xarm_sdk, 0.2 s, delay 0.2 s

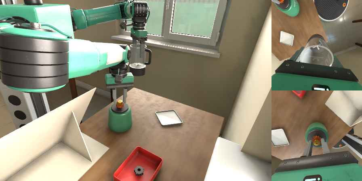R 450 -186 936, 0 -2 -100, -96 -28 1, 31. L 516 84 1073, 0 0 -100, -43 90 0, 87. Base. Camera 538 -798 1329, -3 87 -49, 100 5 3
right.set_servo_cartesian([449.7, -186.0, 935.8, 179.6, -0.8, -73.6])
right.set_gripper_position(238)
left.set_servo_cartesian([515.8, 84.2, 1073.0, 179.9, 0.1, -154.7])
left.set_gripper_position(672)
base.move(0.0, 0.0, 0.0)

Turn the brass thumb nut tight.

right.set_servo_cartesian([449.4, -186.2, 936.0, 179.2, -0.1, -22.5])
left.set_servo_cartesian([515.7, 83.9, 1073.7, 179.9, 0.1, -154.7])
left.set_gripper_position(541)
